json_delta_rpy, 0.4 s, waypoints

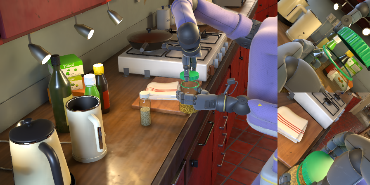R 418 -331 207, 1 1 -100, -94 -33 -1, 59, tips 17 4 106, 26 78 107, 7 78 107. L 413 -338 130, -28 -96 1, -96 28 0, 71, tips 17 6 105, 26 -81 108, 7 -81 108. Camera 1391 261 666, -69 -59 -42, -63 77 -5

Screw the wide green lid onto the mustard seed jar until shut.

{"right": {"position": {"x": -1.8, "y": 2.8, "z": -9.6}, "grip": 0.54, "thumb": {"thumb_x": 1.0, "thumb_y": 40.0, "thumb_z": -7.9}, "index": {"index_x": 0.0, "index_y": -29.8, "index_z": -6.9}, "middle": {"middle_x": 0.0, "middle_y": -15.8, "middle_z": -1.9}}, "left": {"position": {"x": 0.0, "y": 0.0, "z": 0.3}, "grip": 0.68, "thumb": {"thumb_x": -0.1, "thumb_y": -20.9, "thumb_z": 2.0}, "index": {"index_x": 0.0, "index_y": 32.0, "index_z": -5.5}, "middle": {"middle_x": 0.0, "middle_y": 18.0, "middle_z": -0.5}}}
